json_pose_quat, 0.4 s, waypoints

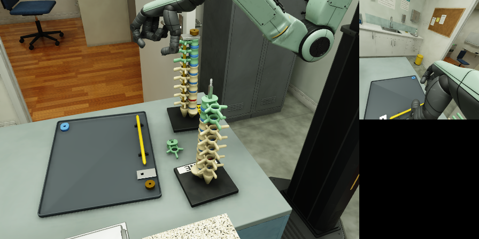R 601 -88 373, 28 15 -95, 66 -75 8, 32, tips 21 20 133, 21 91 133, 8 52 90, -13 48 80. Base. Camera 766 610 686, -26 -75 -60, -95 32 0
{"arm": {"position": [0.601, -0.088, 0.373], "rotation": [0.020, -0.921, -0.356, -0.159], "gripper": 0.032, "thumb": [0.021, 0.020, 0.133], "index": [0.021, 0.091, 0.133], "middle": [0.008, 0.052, 0.090], "ring": [-0.013, 0.048, 0.080]}, "base": [0.000, 0.000, 0.000]}

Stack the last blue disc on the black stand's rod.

{"arm": {"position": [0.675, -0.153, 0.389], "rotation": [-0.010, -0.942, -0.266, -0.206], "gripper": 0.029, "thumb": [0.023, 0.023, 0.129], "index": [0.022, 0.089, 0.130], "middle": [0.008, 0.052, 0.089]}, "base": [0.000, 0.000, -0.001]}
